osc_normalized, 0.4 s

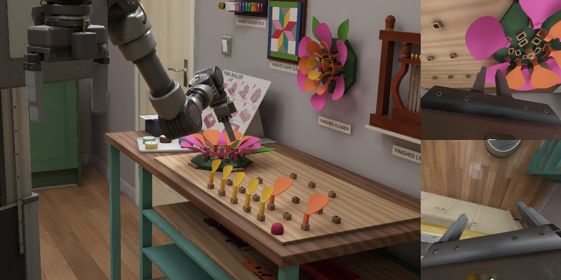R 505 -278 1260, 0 0 -100, 0 100 0, 110. L 101 772 970, 29 25 -92, -64 77 1, 21. Base. Camera 1203 -893 1432, -57 79 -23, 81 59 2

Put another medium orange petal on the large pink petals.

[0.000, 0.000, 0.000, 0.000, 0.000, 0.000, -1.00, 0.440, -0.368, 0.038, 0.044, -0.030, 0.129, 0.62, 0.000, 0.000, 0.000]
